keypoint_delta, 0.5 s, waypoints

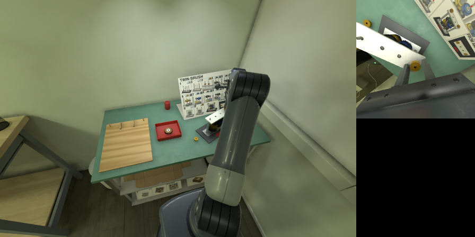R 302 560 628, 0 100 0, 16 0 99, 34. Base. Head -16 46. Camera 1543, 0 72 69, 100 0 0

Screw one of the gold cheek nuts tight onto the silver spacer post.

R500499501524501520475501478 E499500
